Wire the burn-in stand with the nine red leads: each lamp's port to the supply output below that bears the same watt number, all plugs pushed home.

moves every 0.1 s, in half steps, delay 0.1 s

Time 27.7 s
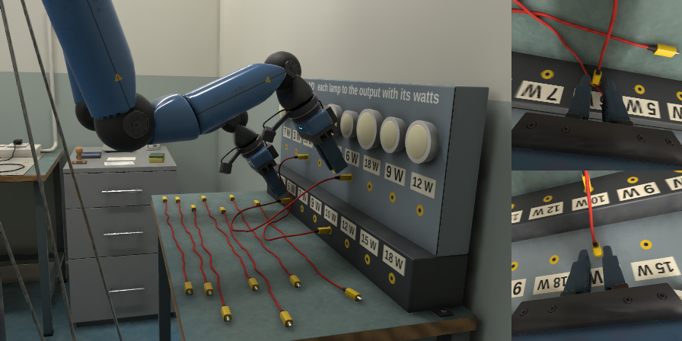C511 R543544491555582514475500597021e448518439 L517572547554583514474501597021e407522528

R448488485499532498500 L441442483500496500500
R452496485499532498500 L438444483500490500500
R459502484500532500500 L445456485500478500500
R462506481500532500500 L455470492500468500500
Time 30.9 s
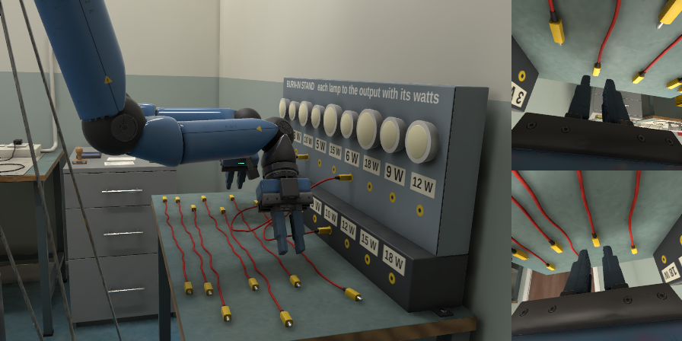C511 R519576448514581443597500524021e445519437 L486576572485581557403500475021e416520529

R504530479 L495528519
R502532480500498500500 L494532518
R502530483 L494530515
R502528486 L496528511
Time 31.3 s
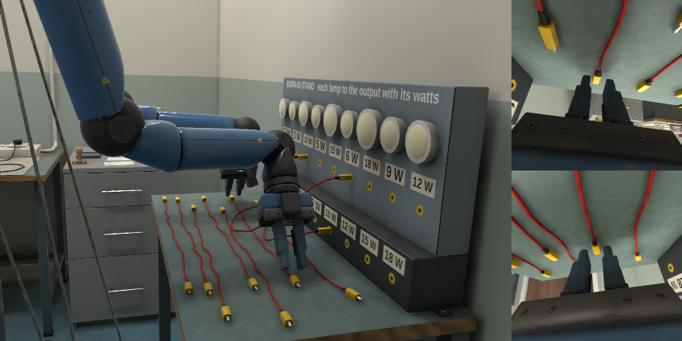C511 R519583444514581443597500525021e444520435 L485582576485581557403500475021e417520530

R501520492 L498520507
L500508503
hold
R500502500500498500479 L500500500500500500479
hold
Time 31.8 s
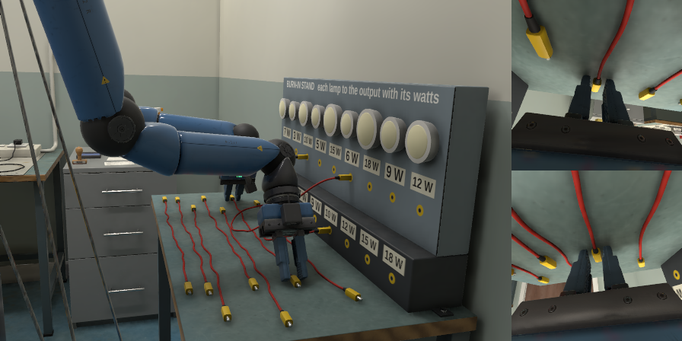C511 R519586442515581443597500525021e445520435 L485586577485581557403500475021e417520530

hold
hold
hold
hold
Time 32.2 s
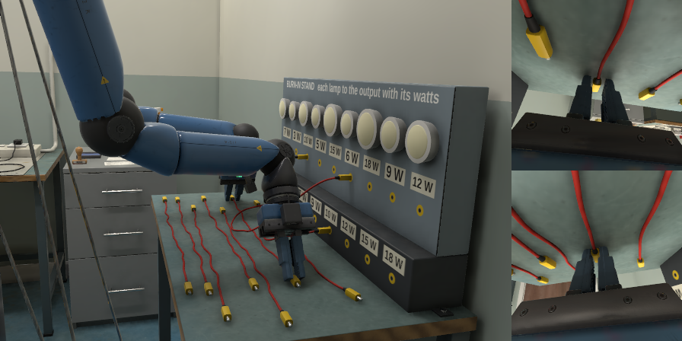C511 R520586442515581443597500526011e445520435 L485586577485581557403500475012e417520530

R500496500 L500496500
R500476503 L503474498
R499454506 L503454495
R498464504 L499466496
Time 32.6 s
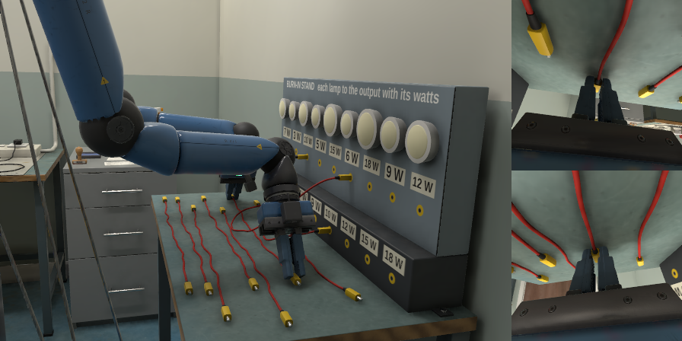C511 R520584443515581444597500526011e444520435 L485584577485581557403500475011e417520530

L498488497
hold
hold
R506468501500486500500 L516468485500516500500
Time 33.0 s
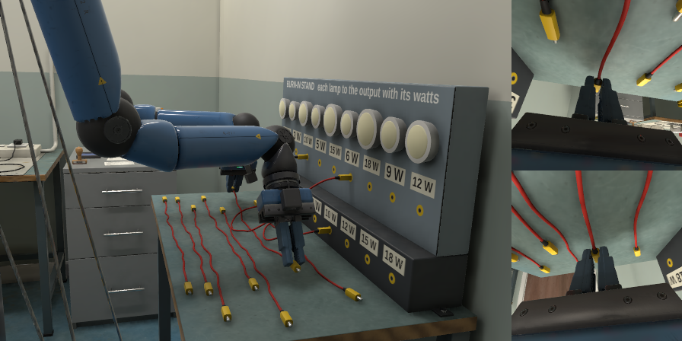C511 R519579443515581443597500526011e443520435 L485579576485581557403500475011e416520530

R508436501500470500500 L528436468500532500500
R504424499500462500500 L527428453500538500500
R502426496499462498500 L522436444500538500500
R500426497499462498500 L520442438500538500500
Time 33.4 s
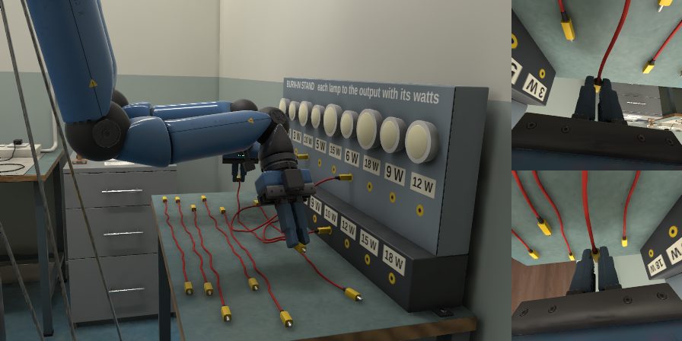C511 R521568444525581448590500543011e438521432 L490569570496581558400500494011e413521528

R500426497498462501500 L519446434500538500500
R499426496498464501500 L518450432498538501500
R498428497500464500500 L518450429498538501500
R498436497500464500500 L517450428500536500500
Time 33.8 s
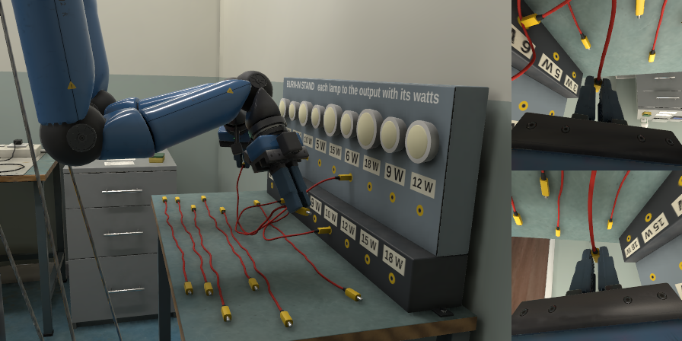C511 R521552443539581457574500567011e432522427 L494556555513581557403500523011e408522526

R499446496500464500500 L515450429500536500500
R502466499500462500500 L515450429500538500500
R506486501500462500500 L518450429500538500500
R508512501500464500500 L519456431498538501500
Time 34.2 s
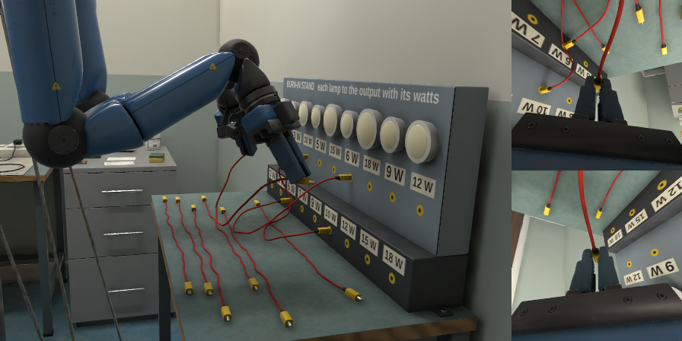C511 R520541442550581470552500585011e427523424 L498545540529581551413500550011e406522525

R511534501500464500500 L522464431498538501500
R515554503499462498500 L529480436500536500500
R515566503500462500500 L535496441500538500500
R517570505502462499500 L542518446500538500500
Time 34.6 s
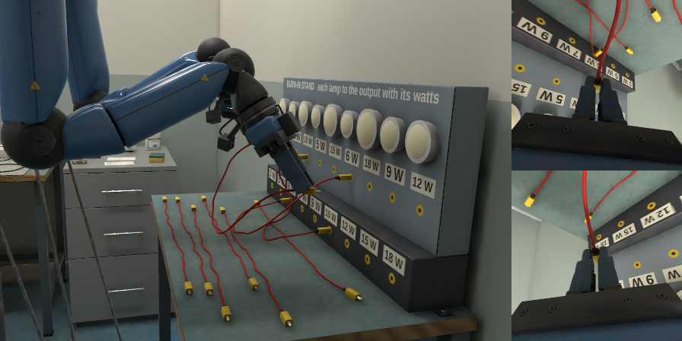C511 R523547443556581484526501596011e420523421 L503538525542581541431499572011e409522523

R519572505502464499500 L550536450499538498500
R526574507500464500500 L556546455497538500500
R533576510500462500500 L563548460498536501500
R546576512500464500500 L578538469500532500500
